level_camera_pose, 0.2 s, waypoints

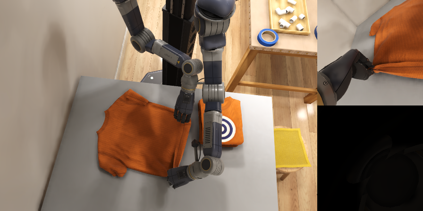R 114 1011 376, -2 99 -10, -20 -10 -97, 38, tips 15 20 124, 21 73 125, 4 73 125, -12 74 122, -27 76 109. L 54 1074 114, -8 100 -2, 97 8 21, 0, tips 14 -38 124, 21 -50 126, 5 -49 126, -13 -47 121, -28 -49 109. Base. Camera 1890, -1 92 39, 100 1 0
R528753344498599490480490403038t500500500i500500500m500500500r500500500l500500500 L514769278492600498597508521000t500500500i500500500m500500500r500500500l500500500 B500500500

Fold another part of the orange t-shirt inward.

Rr500499500 L514769278490600498597510520000t508456473i496526486m500513493
